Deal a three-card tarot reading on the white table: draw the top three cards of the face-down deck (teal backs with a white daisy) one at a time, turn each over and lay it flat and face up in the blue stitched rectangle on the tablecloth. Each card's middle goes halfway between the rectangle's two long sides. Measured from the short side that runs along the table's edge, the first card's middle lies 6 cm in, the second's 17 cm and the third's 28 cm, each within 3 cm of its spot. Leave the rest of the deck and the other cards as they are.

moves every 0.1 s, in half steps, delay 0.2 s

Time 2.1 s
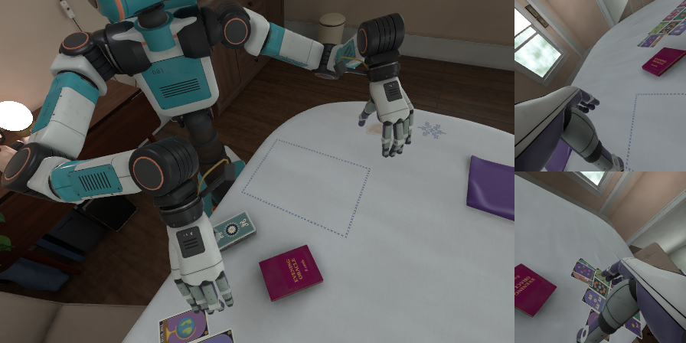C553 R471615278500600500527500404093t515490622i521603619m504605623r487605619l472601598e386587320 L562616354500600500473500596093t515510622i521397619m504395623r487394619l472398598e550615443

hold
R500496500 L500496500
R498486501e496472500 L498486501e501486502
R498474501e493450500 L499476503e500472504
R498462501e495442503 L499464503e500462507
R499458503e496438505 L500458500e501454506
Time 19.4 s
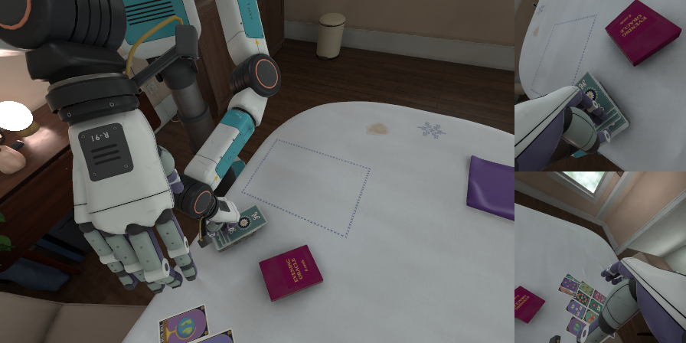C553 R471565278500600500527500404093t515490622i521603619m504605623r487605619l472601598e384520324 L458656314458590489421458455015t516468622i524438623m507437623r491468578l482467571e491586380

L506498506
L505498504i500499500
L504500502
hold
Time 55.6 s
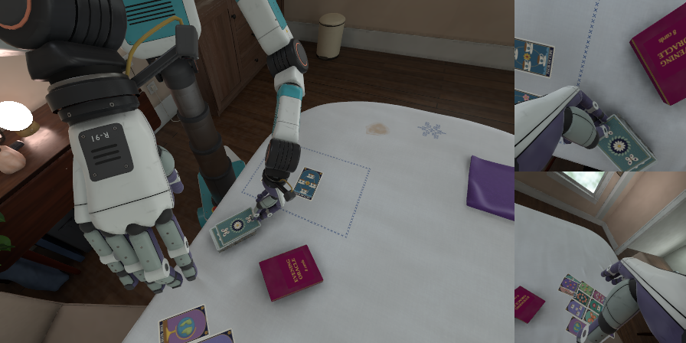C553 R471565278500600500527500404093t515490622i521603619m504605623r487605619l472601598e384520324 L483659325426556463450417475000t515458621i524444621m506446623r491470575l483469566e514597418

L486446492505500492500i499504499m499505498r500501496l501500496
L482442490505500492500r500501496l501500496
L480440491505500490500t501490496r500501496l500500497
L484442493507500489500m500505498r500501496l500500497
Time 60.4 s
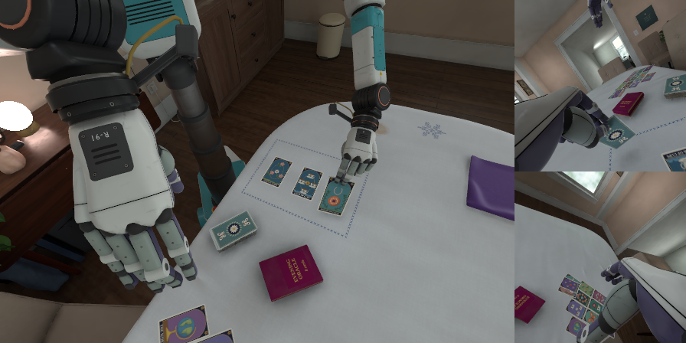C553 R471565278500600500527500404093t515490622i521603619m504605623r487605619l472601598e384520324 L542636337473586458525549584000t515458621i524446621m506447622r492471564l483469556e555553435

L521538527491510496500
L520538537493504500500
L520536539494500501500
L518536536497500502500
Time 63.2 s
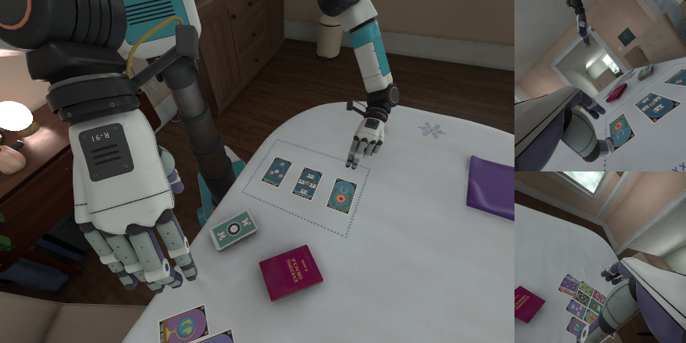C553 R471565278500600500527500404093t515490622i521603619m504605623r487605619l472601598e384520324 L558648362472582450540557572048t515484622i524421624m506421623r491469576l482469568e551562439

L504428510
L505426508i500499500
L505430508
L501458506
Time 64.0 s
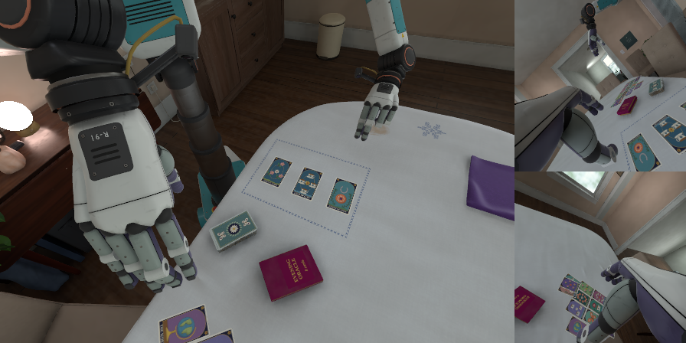C553 R471565278500600500527500404093t515490622i521603619m504605623r487605619l472601598e384520324 L560623366472582450540557572065t515492622i524412623m506413623r491469578l481468570e558539451

hold
hold
hold
hold
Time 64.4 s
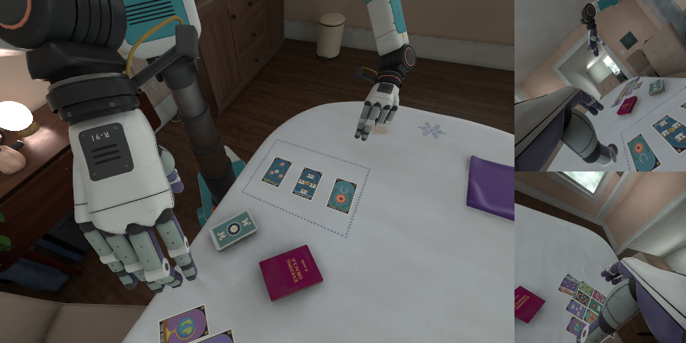C553 R471565278500600500527500404093t515490622i521603619m504605623r487605619l472601598e384520324 L560624366472582450540557572065t515492622i524412623m506413623r491469578l481468570e558540451

hold
hold
hold
hold
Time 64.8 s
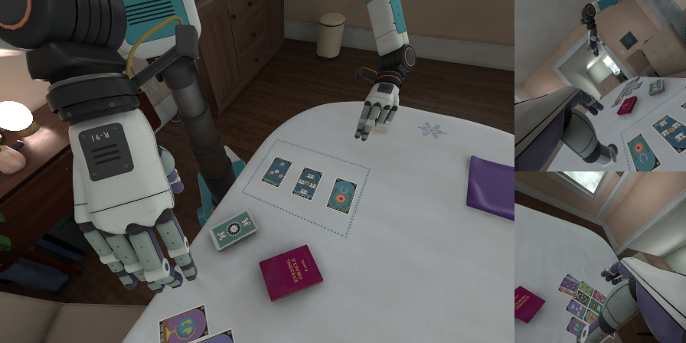C553 R471565278500600500527500404093t515490622i521603619m504605623r487605619l472601598e384520324 L560624366472582450540557572065t515492622i524412623m506413623r491469578l481468570e558540450

done
